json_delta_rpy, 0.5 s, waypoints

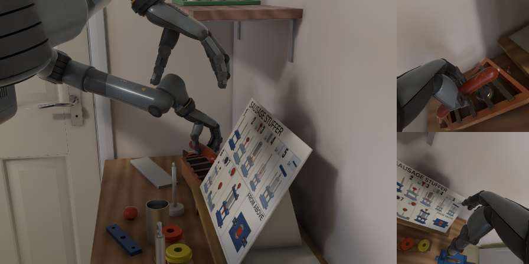R 505 14 440, 0 0 -100, 100 0 0, 96, tips 17 -13 122, 29 106 123, 6 107 125, -18 107 121. L 511 497 126, -1 -1 -100, -91 -41 1, 28, tips 17 -24 123, 25 -68 124, 6 -67 124, -14 -65 121. Base. Camera 574 -752 588, -7 95 -31, 100 7 -1

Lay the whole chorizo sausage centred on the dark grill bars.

{"right": {"position": {"x": -0.3, "y": 0.0, "z": 0.1}, "thumb": {"thumb_x": 0.0, "thumb_y": 0.1, "thumb_z": 0.0}}, "left": {"position": {"x": 10.3, "y": 6.6, "z": -7.0}, "rotation": {"roll": 0.3, "pitch": -0.2, "yaw": 3.9}, "grip": 0.14, "thumb": {"thumb_x": -0.4, "thumb_y": -10.3, "thumb_z": -2.1}, "index": {"index_x": 0.0, "index_y": 4.9, "index_z": -1.2}, "middle": {"middle_x": 0.0, "middle_y": 4.7, "middle_z": -1.6}, "ring": {"ring_x": -0.3, "ring_y": 1.7, "ring_z": -0.1}}}
